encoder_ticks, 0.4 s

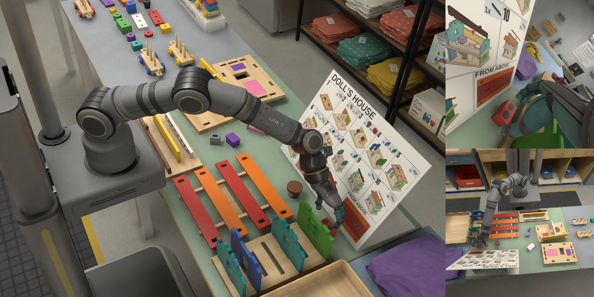R joints 40 59 11 68 -59 43 88, 514 -381 68, 0 1 -100, 12 -99 -1, 54, tips 13 6 105, 20 72 106, 6 72 106. Torso joints 579. Base. Camera -93 -981 1103, 32 64 -70, 90 -45 0
2501,2714,2176,2817,1382,2536,3046,54,13,6,105,20,72,106,6,72,106,579,0,0,2048

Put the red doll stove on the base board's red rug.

2499,2744,2168,2781,1384,2539,3052,54,13,6,105,20,72,106,6,72,106,579,0,0,2048
